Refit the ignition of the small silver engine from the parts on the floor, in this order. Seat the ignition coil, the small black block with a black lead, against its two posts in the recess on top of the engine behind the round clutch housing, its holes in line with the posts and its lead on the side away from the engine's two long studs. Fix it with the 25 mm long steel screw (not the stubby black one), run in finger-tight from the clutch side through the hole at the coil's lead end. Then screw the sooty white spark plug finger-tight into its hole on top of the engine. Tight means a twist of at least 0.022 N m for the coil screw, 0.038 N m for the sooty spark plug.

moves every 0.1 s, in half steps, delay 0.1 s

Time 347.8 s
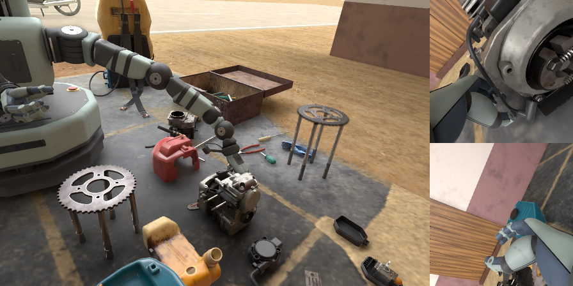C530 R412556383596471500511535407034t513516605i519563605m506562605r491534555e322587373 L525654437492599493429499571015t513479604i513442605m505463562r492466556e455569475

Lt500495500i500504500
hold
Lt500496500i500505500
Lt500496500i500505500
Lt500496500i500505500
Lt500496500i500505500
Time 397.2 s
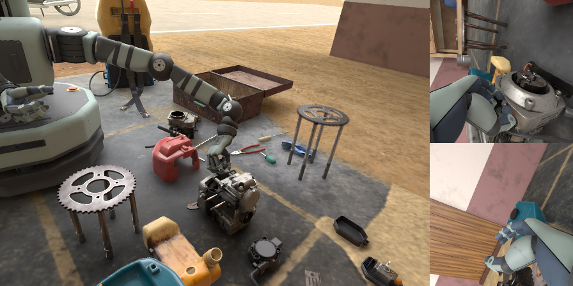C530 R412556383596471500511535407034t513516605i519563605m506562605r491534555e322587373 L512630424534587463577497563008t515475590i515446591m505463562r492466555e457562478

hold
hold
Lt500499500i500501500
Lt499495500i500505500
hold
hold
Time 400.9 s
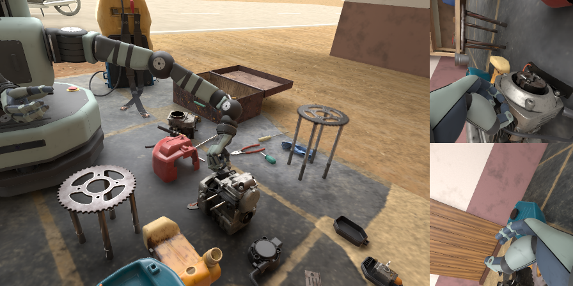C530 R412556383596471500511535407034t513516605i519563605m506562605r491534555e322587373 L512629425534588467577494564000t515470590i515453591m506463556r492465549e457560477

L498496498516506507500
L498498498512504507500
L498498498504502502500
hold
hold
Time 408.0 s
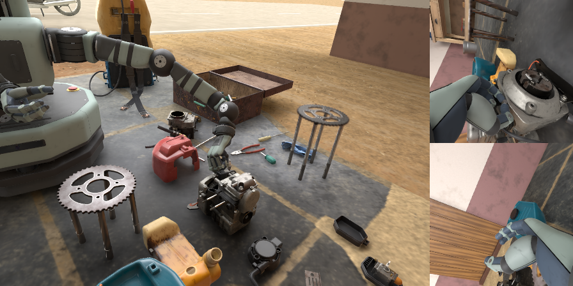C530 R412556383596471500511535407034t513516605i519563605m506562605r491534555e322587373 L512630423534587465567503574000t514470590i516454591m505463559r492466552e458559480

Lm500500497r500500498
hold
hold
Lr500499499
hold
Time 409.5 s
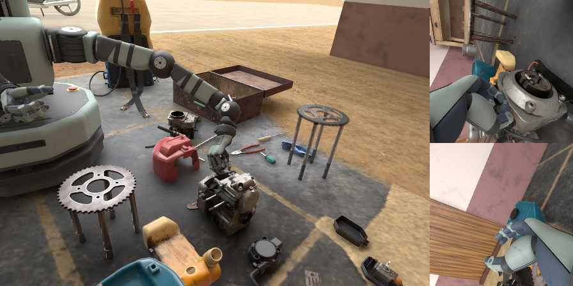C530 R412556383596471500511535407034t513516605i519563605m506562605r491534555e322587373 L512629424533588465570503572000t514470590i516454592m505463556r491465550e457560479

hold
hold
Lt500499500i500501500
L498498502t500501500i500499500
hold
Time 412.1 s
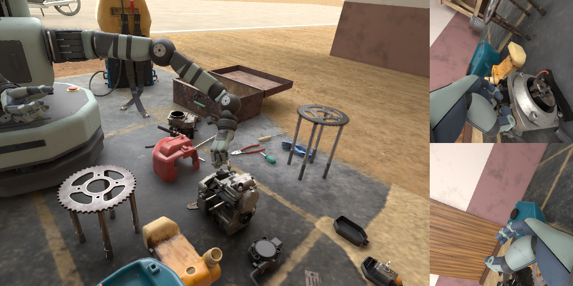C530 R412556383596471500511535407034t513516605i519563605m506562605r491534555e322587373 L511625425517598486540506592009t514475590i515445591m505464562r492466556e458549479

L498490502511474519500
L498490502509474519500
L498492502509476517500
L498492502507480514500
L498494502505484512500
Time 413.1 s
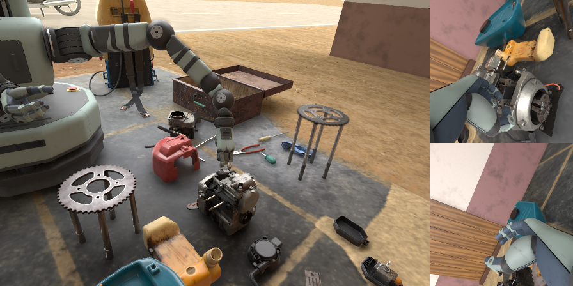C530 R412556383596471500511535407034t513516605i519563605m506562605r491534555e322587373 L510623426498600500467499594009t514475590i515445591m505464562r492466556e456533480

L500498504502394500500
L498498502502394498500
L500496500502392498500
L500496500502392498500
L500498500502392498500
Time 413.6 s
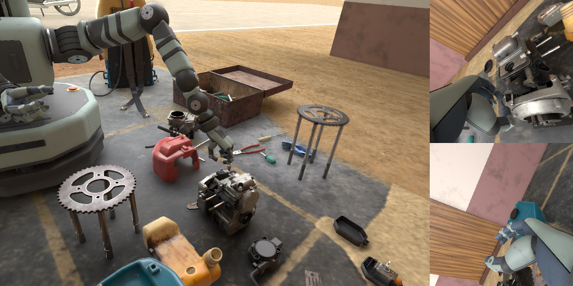C530 R412556383596471500511535407034t513516605i519563605m506562605r491534555e322587373 L510623426498600500402498522009t514475590i515445591m505464562r492466556e452525470

L500496498502390500500
L500498498502394500500
L498500500502400500500
L496502500500416500500e465578408
L494508496498450498500
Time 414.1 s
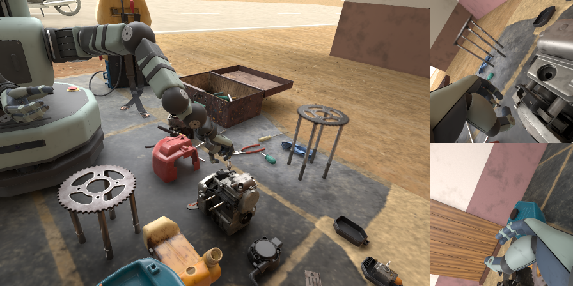C530 R412556383596471500511536407034t513516605i519563605m506562605r491534555e322587373 L510623427498600500425499434009t514475590i515445591m505464562r492466556e445539443

L498516494496486496500
L500520500
L500516500498500498500
L500508498498500498500
L500500500
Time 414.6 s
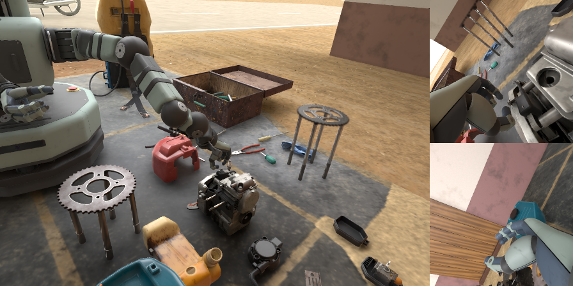C530 R412556383596471500511535407034t513516605i519563605m506562605r491534555e322587373 L510627425501600498430499429009t514475590i515445591m505464562r492466556e444544441

hold
hold
L500504502500502500500
L502508502502504502500
L502510502504504502500
L500508500
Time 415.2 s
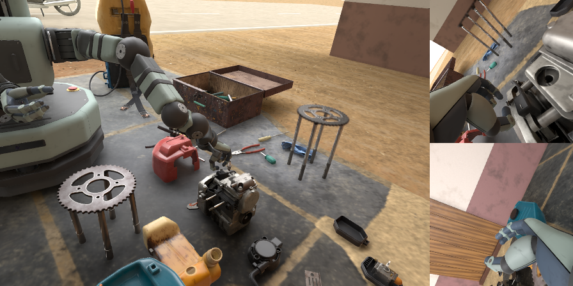C530 R412556383596471500511535407034t513516605i519563605m506562605r491534555e322587373 L511629426499600499429499430009t514475590i515445591m505464562r492466556e444546440

L500508500502502502500
L502508500502504502500
hold
L500500502
hold
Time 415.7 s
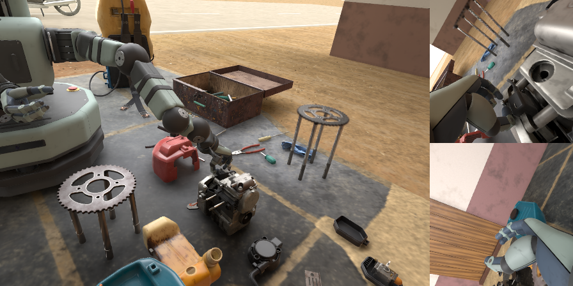C530 R412556383596471500511535407034t513516605i519563605m506562605r491534555e322587373 L511631426498600500427499432009t514475590i515445591m505464562r492466556e444548440

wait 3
L498500500
Lt501501500
hold
Lt501501501
hold
hold
L500500502t500498500i500503500
Lt500496500i501505500
hold
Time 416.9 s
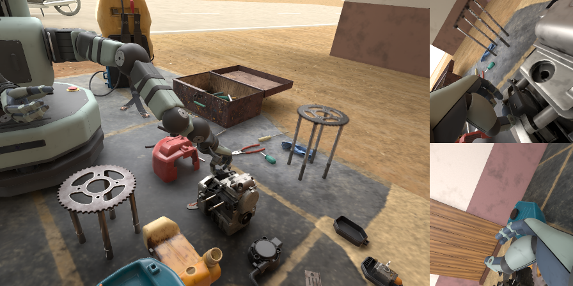C530 R412556383596471500511535407034t513516605i519563605m506562605r491534555e322587373 L511631426498600500427499432006t515474590i515447592m505464562r492466556e444548440

Li501505500
Li500505500
Lt500499501i500505500
Lt500503501i500501500
L498500500t500500499i500502499r500500499
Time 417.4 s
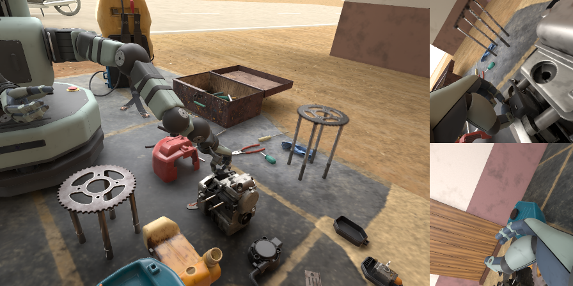C530 R412556383596471500511535407034t513516605i519563605m506562605r491534555e322587373 L511631426498600500427499432002t515472590i515452592m505464562r492466556e444548440

Lt500498498i500503498m500500497r500500497
hold
Lt500496499
Li500503499m500500497r500500498
Lr500500498
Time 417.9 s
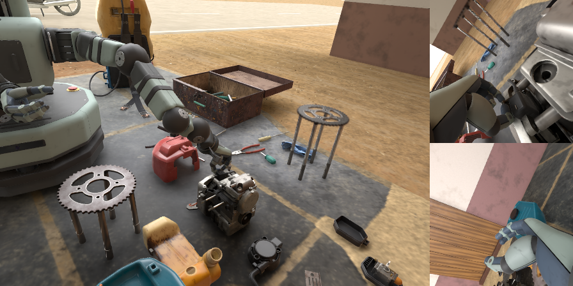C530 R412556383596471500511535407034t513516605i519563605m506562605r491534555e322587373 L511631426498600500427499432000t514471589i516453591m505463559r492466552e444548440

Lm500500497r500500498
Lm500500497r500500498
Lr500500498
hold
hold
L498496502t501496499m500499499r500499499
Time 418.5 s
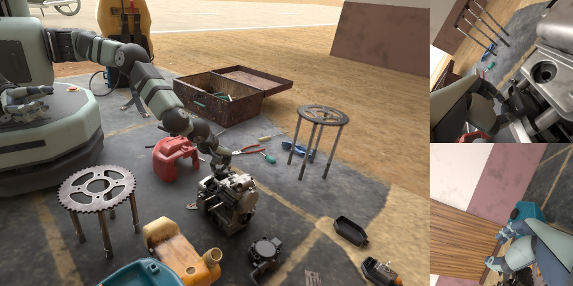C530 R412556383596471500511535407034t513516605i519563605m506562605r491534555e322587373 L511631426498600500427499432000t514471589i516453591m505463555r492466549e444548440

L496494504
L496492504
L496488504
L494488506
L494490506
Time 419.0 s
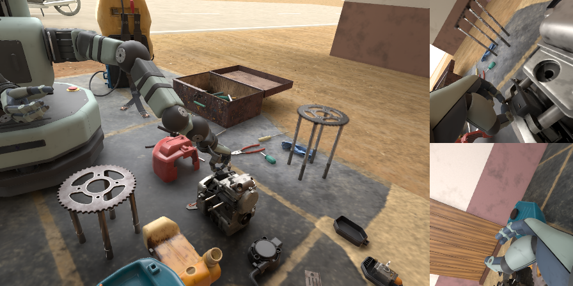C530 R412556383596471500511535407034t513516605i519563605m506562605r491534555e322587373 L510630427498600500427499432000t515471590i516453591m505462554r492465548e445545441

L496492504
hold
hold
hold
L485498511500502498500
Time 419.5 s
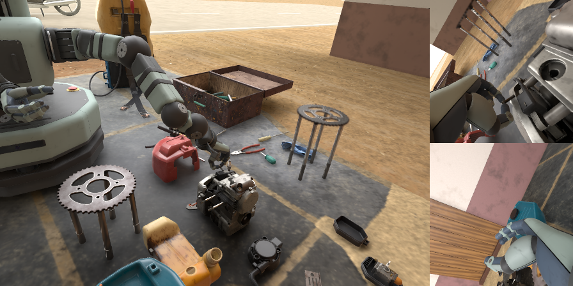C530 R412556383596471500511535407034t513516605i519563605m506562605r491534555e322587373 L510629427498600500427499432000t515471590i516453591m505462554r492465548e445543442

L467500522498506496500
L450506531496512494500e515444545
L438518536496516494500
L434536536496520496500
L438554528496518498500
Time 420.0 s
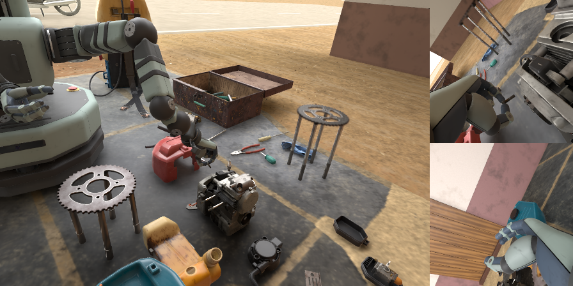C530 R412556383596471500511535407034t513516605i519563605m506562605r491534555e322587373 L496633436503600497419501441000t515471590i516453591m505462554r492465548e449532453

L459570518496512498500
L482582507
L494584502498502500500
L498578498
L498558498
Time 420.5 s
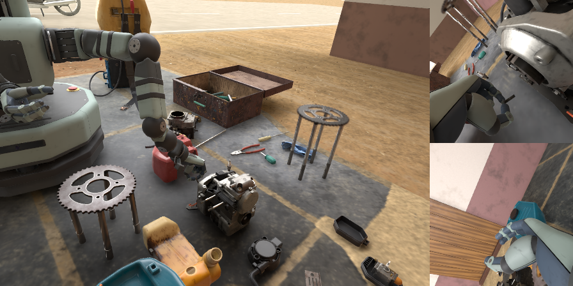C530 R412556383596471500511535407034t513516605i519563605m506562605r491534555e322587373 L491655438504600494416500446000t515471590i516453591m505462554r492465548e450546449

L498540498
L500526500
L500518500500500498500
L500514500
L500514500
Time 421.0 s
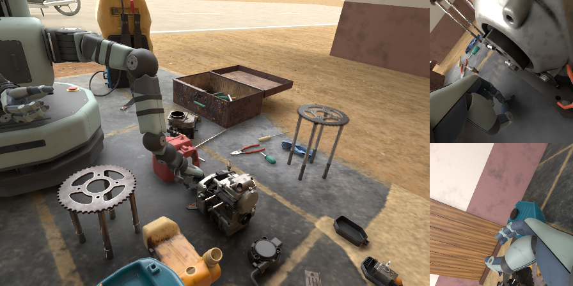C530 R412556383596471500511535407034t513516605i519563605m506562605r491534555e322587373 L490663438504600495416501446000t515471590i516453591m505462554r492465548e449553447

L500508500
hold
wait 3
L502498500
hold
hold
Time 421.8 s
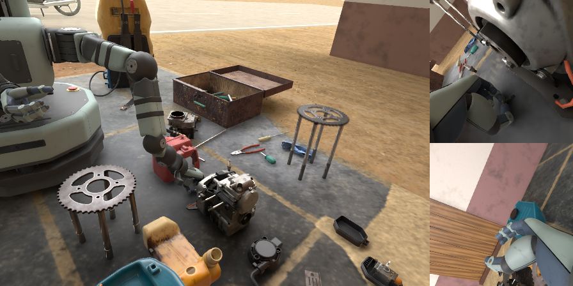C530 R412556383596471500511535407034t513516605i519563605m506562605r491534555e322587373 L491664438504600494416500446000t515471590i516453591m505462554r492465548e448555447

hold
L500500500
L500502500
hold
L500502500
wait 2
Lt500498499i500501500
Lt500500501i500501500
Lt500501500i500499500
Lt500501500
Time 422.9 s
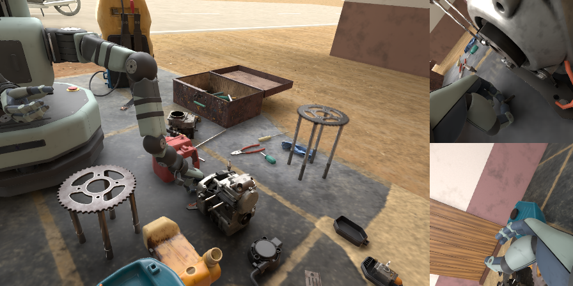C530 R412556383596471500511535407034t513516605i519563605m506562605r491534555e322587373 L491664438504600495416501446000t515471590i516453591m505462554r492465548e448555447

Lt500502500i500498500
hold
Lt500507502i499493500
Lt500511501i498487501m500501504r500501503
Lt499516502i497482501m500500505r500501505
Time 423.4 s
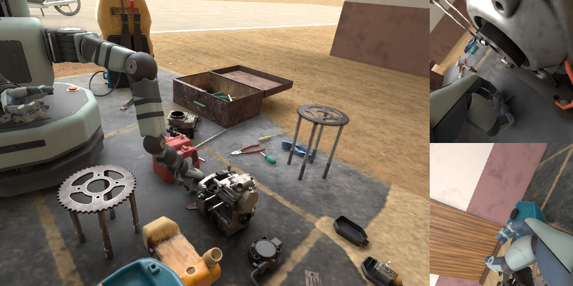C530 R412556383596471500511535407034t513516605i519563605m506562605r491534555e322587373 L491664438504600495416501446008t515475589i515447590m505463555r492465549e448555447

Lt498519501i497483500m500500505
Lt497519500i498482499m500500505r500500504
Lt498520503i498483502
Lt499522506i499491507r500500502
Lt499525509i500495512m500500501
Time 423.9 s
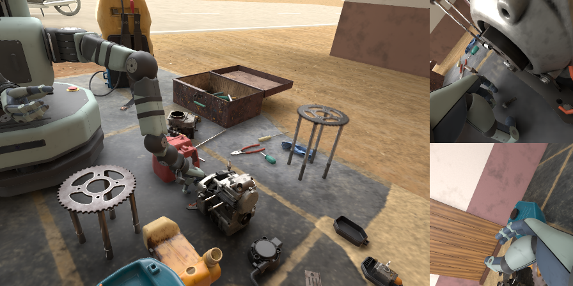C530 R412556383596471500511535407034t513516605i519563605m506562605r491534555e322587373 L492663438505600494416501445038t512493592i512421593m505463562r492466555e449554447

L490512497t499525508i501497512
Lt499523504i501499508
Lt501519499
Lt503516497
Li500501500
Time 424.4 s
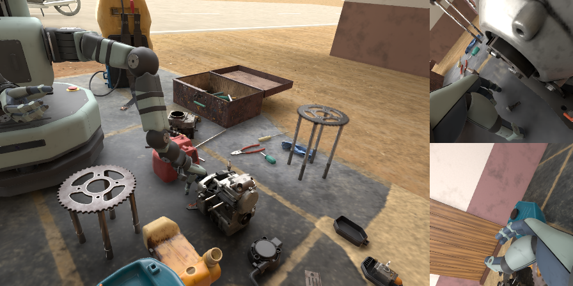C530 R412556383596471500511535407034t513516605i519563605m506562605r491534555e322587373 L492661438504600494416500445057t511509603i512415605m505463562r492466555e449553448

Lt502497501i500505501
L486520499t502485503i501513502m500500499r500500499
L486510499t502476503i501521502m500500497r500500497
L490498499t502473502i501526502
L494484502500500498500t501475501m500500497
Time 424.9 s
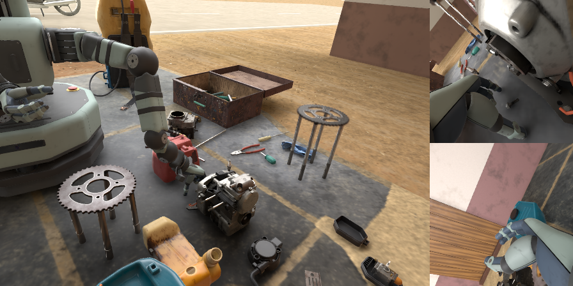C530 R412556383596471500511535407034t513516605i519563605m506562605r491534555e322587373 L491660438504600494416500446041t513498606i513426607m505463560r492466553e449551448

L496466502498500498500m500500497r500500498
L498440502496500498500t499516498i499482498m500500503r500500503
L500418500494500498500
L500406502494498500500
L502406498490498499500m500500502
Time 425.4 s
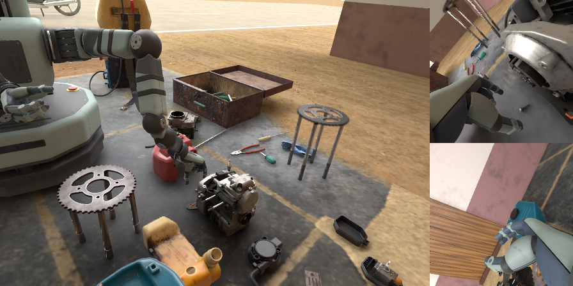C530 R412556383596471500511535407034t513516605i519563605m506562605r491534555e322587373 L491643438505599490416498445046t512500605i512420605m505463562r492466555e451536455

L511410491484498497500
L521422485478496495500
L529436476472494494500
L534452470470494496500e507488550
L538460468470494494500
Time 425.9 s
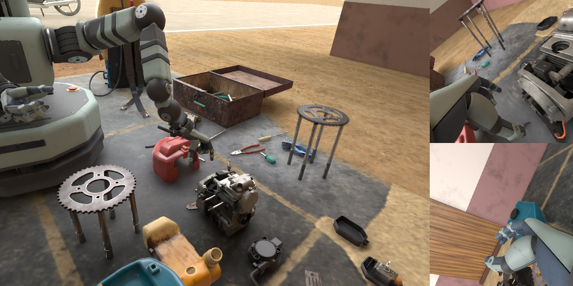C530 R412556383596471500511535407034t513516605i519563605m506562605r491534555e322587373 L496625433509595471418490443050t512503604i512419605m505463563r492466555e452524467

L540474464470496494500
L544490462474496495500
L540500468478496497500
L531502476484498497500
L521502485490498497500
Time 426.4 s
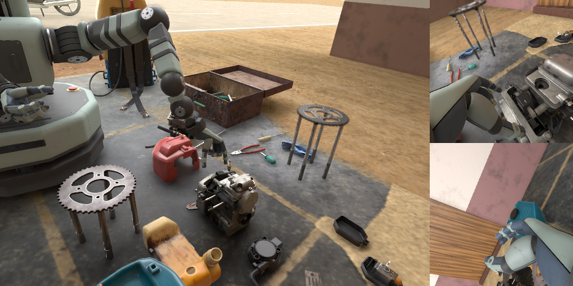C530 R412556383596471500511535407034t513516605i519563605m506562605r491534555e322587373 L508621422513585449420479444050t512503604i512419605m505463563r492466555e454527473

L508500492
hold
hold
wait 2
L500506494500498496500t500499500i500501499
L501514488500496494500t500496501i500504501
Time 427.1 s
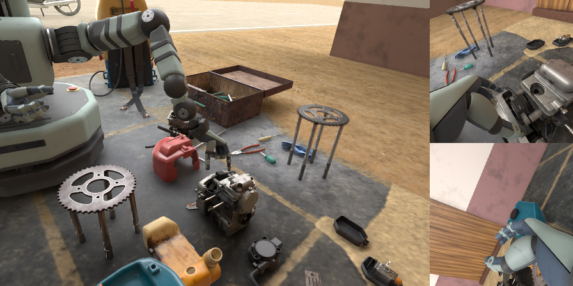C530 R412556383596471500511535407034t513516605i519563605m506562605r491534555e322587373 L509621421515584448421478443050t512503604i512419605m505463563r492466555e454529471

L499514486502496494500t501490501i501509501m500500498r500500498
L499512488502498494500t499499499i500500499m499500500r500501500
L503510490m500500501r500500501
L502510492m500500501r500500501
L500508494t500503499
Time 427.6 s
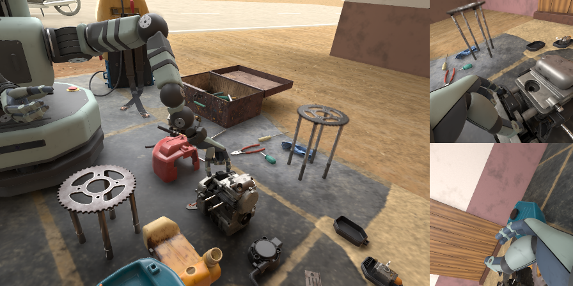C530 R412556383596471500511535407034t513516605i519563605m506562605r491534555e322587373 L509626417519584449421483441045t512500604i513421604m505463563r492466556e454532465

L500508494
hold
L500500500t501500500
hold
hold
Lt500497496i500503496
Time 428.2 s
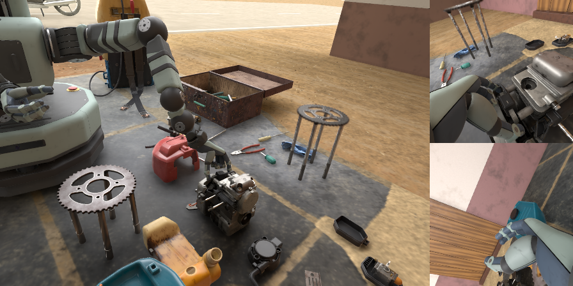C530 R412556383596471500511535407034t513516605i519563605m506562605r491534555e322587373 L510628416519584449421482441047t513501603i513420604m505463563r492466556e454533464

L500496500t500496494i500505494
L502496500t500496494i500504494
Lt500495494i500504494
Lt500496500i500502501
Lt501491502i501509502m500500498r500500498
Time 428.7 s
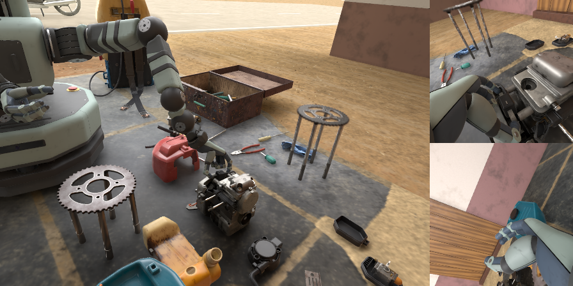C530 R412556383596471500511535407034t513516605i519563605m506562605r491534555e322587373 L510628416519584449421482441040t512496596i512425597m505463563r492466556e454533464

Lt501485502i501516501m500500497
Lt502482500i502517498r500500497
Lt502482498m500500497
Li502516497m500500497r500500498
Lt501482498r500500498
Lm500500497r500500498
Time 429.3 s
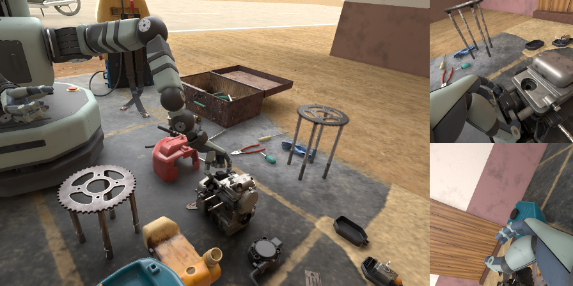C530 R412556383596471500511535407034t513516605i519563605m506562605r491534555e322587373 L510627416519584449421482441038t513496598i513427599m505463558r492466552e454533464

hold
Lm500500498r500500498
Lm500500498r500500498
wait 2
L498496500502498494500m500499498r500499499
L498496498507498488500
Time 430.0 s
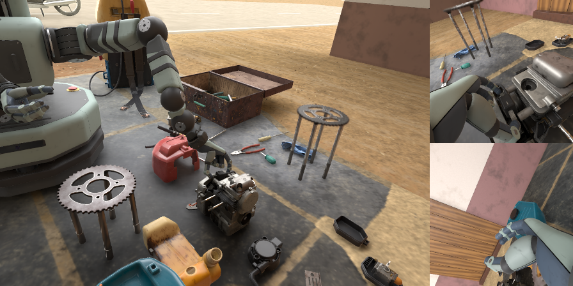C530 R412556383596471500511535407034t513516605i519563605m506562605r491534555e322587373 L510627416521584450421484441039t512496598i513427599m505463554r492466548e453533463

L498498498509496484500
L498496498509494482500
L498498498509496484500t502482498r500499499
L498498498507498488500
hold
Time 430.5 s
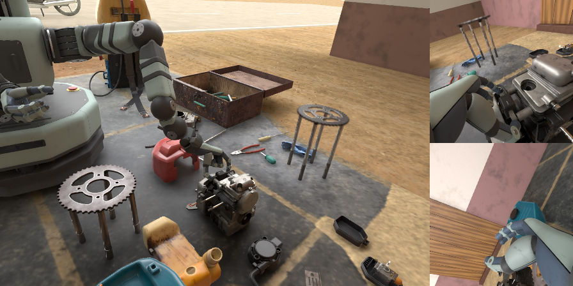C530 R412556383596471500511535407034t513516605i519563605m506562605r491534555e322587373 L510628416534584457422499438039t513496598i513427599m505462552r492464547e451535455

L500496498500500496500
L500496498500500498500
hold
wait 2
L502498498
L502498496
